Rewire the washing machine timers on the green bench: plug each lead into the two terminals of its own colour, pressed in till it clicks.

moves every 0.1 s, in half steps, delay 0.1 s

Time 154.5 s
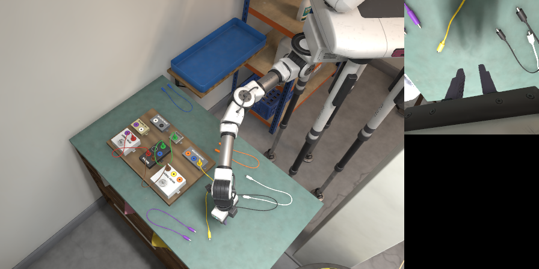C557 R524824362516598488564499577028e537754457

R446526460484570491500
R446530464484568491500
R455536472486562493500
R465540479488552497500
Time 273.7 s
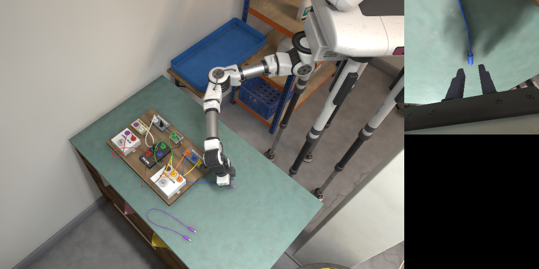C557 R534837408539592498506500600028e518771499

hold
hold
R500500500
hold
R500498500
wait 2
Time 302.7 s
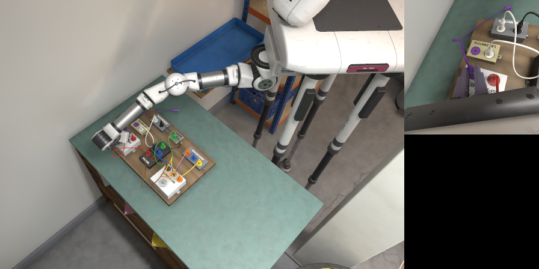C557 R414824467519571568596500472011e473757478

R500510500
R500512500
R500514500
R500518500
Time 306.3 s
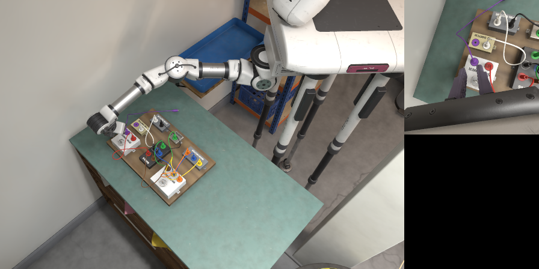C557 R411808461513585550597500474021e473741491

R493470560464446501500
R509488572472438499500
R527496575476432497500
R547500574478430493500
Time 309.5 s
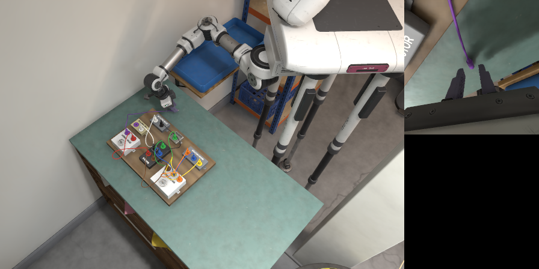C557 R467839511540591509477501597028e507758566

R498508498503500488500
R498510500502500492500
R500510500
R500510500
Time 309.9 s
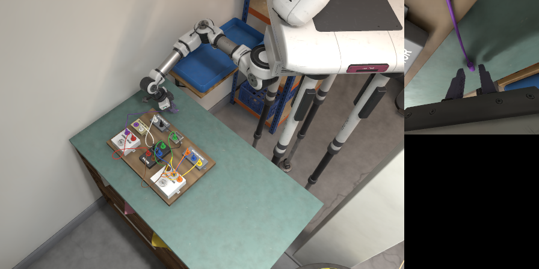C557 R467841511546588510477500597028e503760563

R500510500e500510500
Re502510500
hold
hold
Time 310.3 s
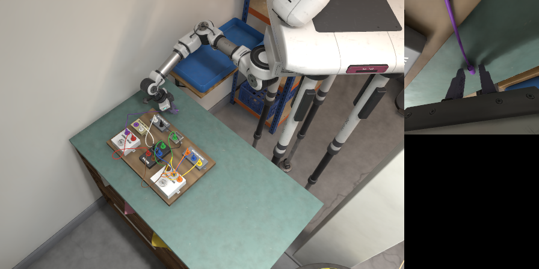C557 R467843511546588510477500597028e503762563

hold
R500502500
R498504500500500500472
hold
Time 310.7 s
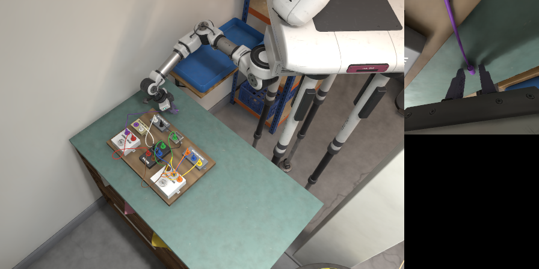C557 R467843511546588510477500597028e503762563

hold
hold
hold
hold
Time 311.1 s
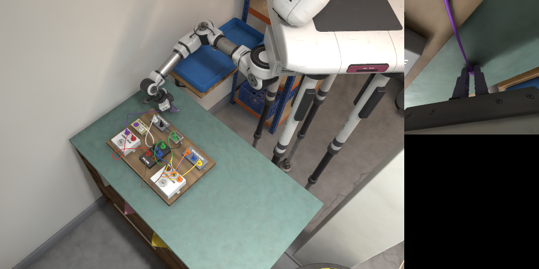C557 R467843511546588510477500597011e503762563

R500498500
R500488500
R502472500
R502446502500500502500
R500424502500500504500
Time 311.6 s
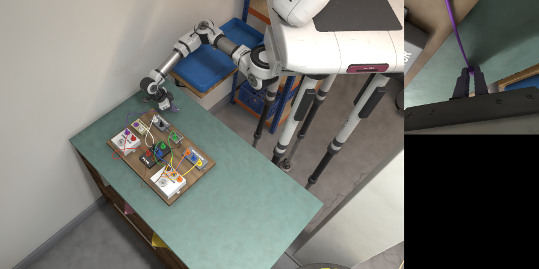C557 R467841511546588510477500597011e503760563

R500400500498500506500
R500386500498500508500
R496384500498498510500e524420507
R486390497497498512500e522412499
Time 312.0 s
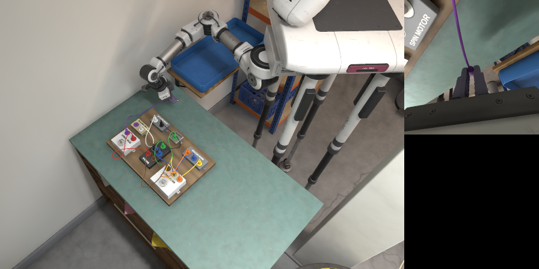C557 R467820511541591510477500597011e507748566

R464410492495496516500e510432490
R439436487495494520500e493464486
R413466478493490524500
R391486473491488528500
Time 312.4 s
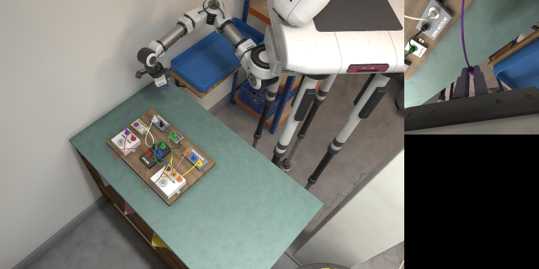C557 R459800509529595508474500597011e509734564

R381498469489486532500
R378502465488484537500
R380504459484482541500
R386504453480480545500
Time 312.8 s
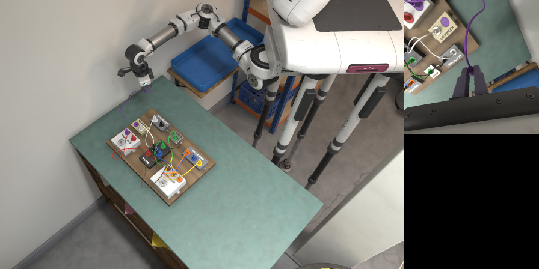C557 R438798504510599503466500594011e501736558

R414506446476480549500
R444506442474478551500
R482506447468476553500
R514510453464474552500e567594567
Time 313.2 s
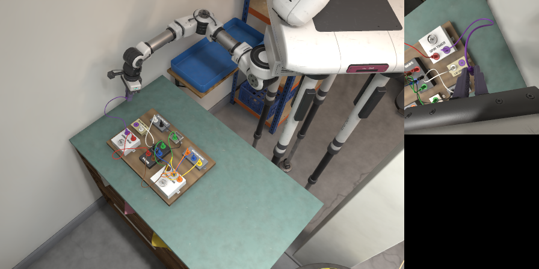C557 R416799491473595484450500587011e500744559

R531524467466476547500
R533542479470480539500
R523568487477484527500
R512586494483490519500
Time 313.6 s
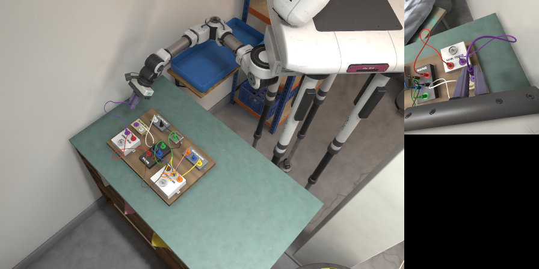C557 R420804484448574457436500577011e515765572

R504588498488494510500
R502578500494496506500
R502554500
R500532500
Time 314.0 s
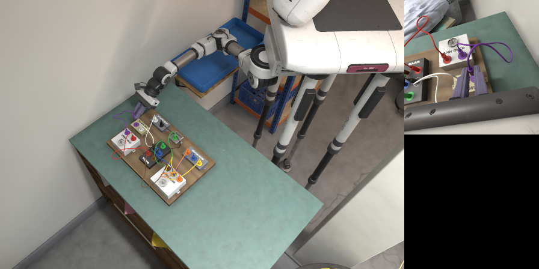C557 R422822483444564447431500573011e523782573

R500514502
R500504500
hold
hold
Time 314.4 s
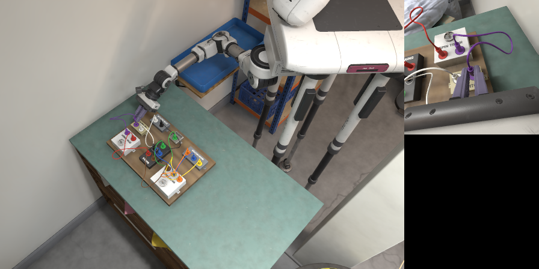C557 R422827483444564447431500573011e524784572

hold
hold
R500502498
R500506496
R498508496
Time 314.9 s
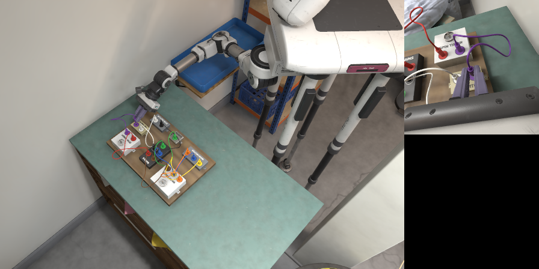C557 R422827483444564448431500573011e523784572

R498510498
R500512498
R500512500
R500510500
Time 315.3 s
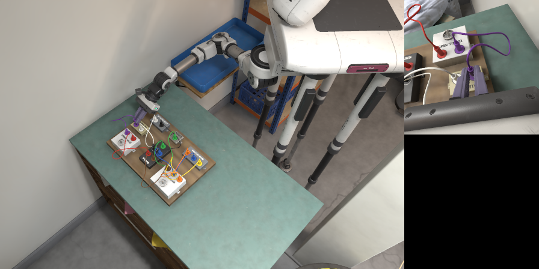C557 R422829482444564447431500573011e523786572

R500512500
R500512500
R500514500
R500518500
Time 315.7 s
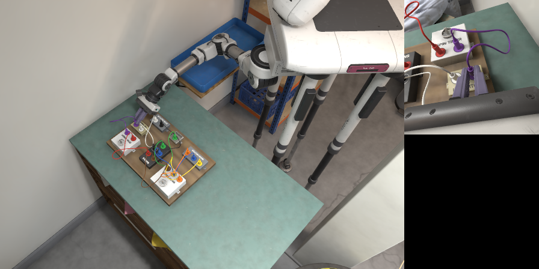C557 R422830482444564447431500573011e524787571

R500522500
R500526500
R500528500
R500532500
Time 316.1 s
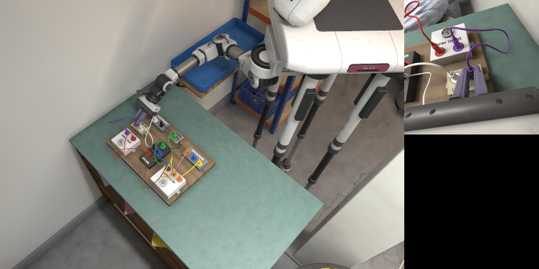C557 R422831482443562447431499573011e524788571

R500536500
R500534500
R498502500500500500500
R500500500502500496500
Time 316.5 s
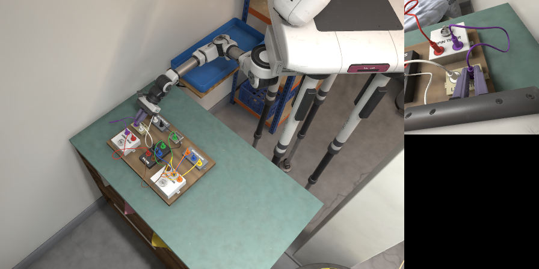C557 R422832482443562446431499573011e525789571

hold
hold
hold
R500500500
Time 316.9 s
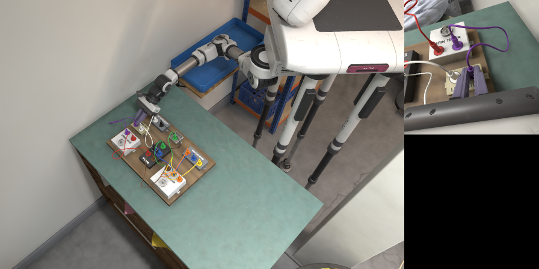C557 R422832482444563447431500573011e524788571

R500500500502500498510
R502498500
hold
hold
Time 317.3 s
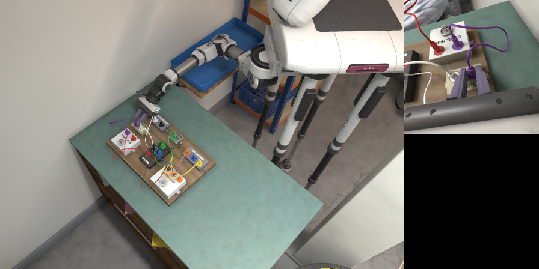C557 R422832482444564447431500573017e524788571

hold
R502496504
R508490510
R517472515504502496500
R523454519508500490500
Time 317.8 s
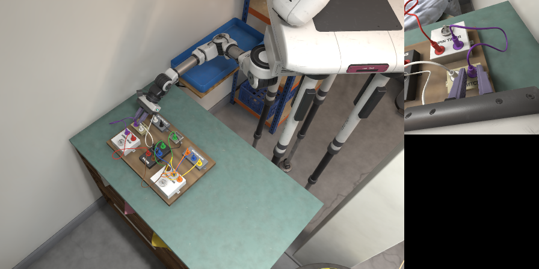C557 R423831483444564447431500573021e525787572

R523430519517500481500
R521408517527500473500
R523396513533500467500
R530394507536500460539
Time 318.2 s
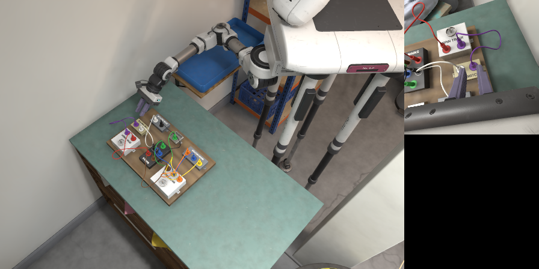C557 R427816487453577456432500573021e521770575

R548400504536498460500
R570410503533498465500
R592424506529500469500
R608436508527500471500
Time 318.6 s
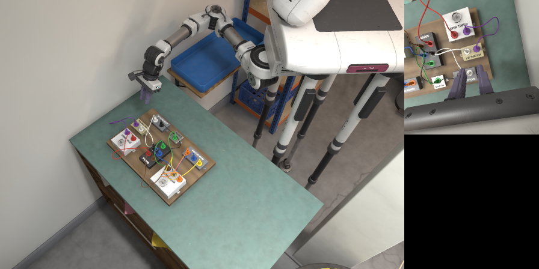C557 R435797489474593475431500573022e512742569

R606446508523500475500
R592454508519500479500
R570466507515500483500
R548478504511500488500
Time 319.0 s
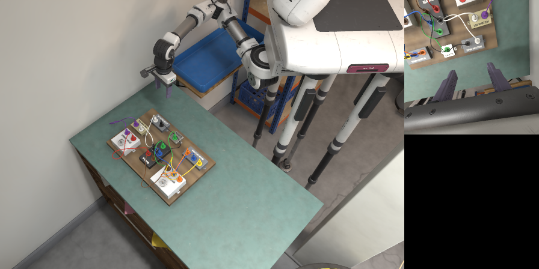C557 R459782490494600495432500573060e516727567

R526490501506500492500
hold
hold
hold
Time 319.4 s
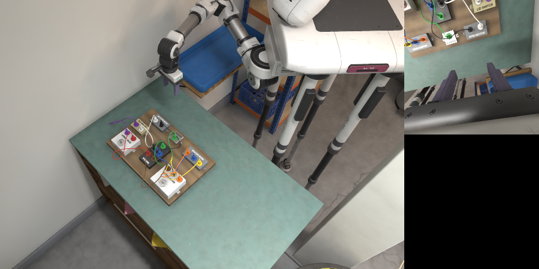C557 R466779491500600500432500573060e517723566

hold
hold
hold
hold
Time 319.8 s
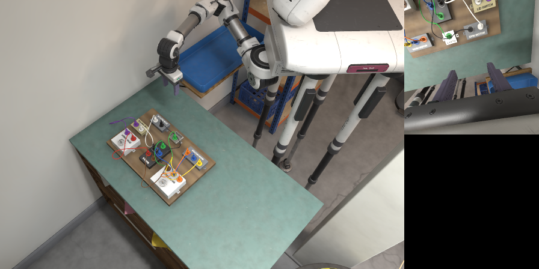C557 R466779491500600500431500573060e517724566

hold
hold
hold
hold
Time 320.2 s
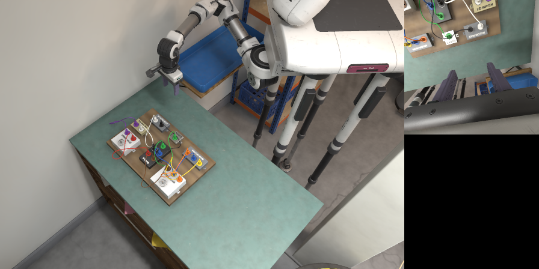C557 R466779491500600500431500573060e517724566

done
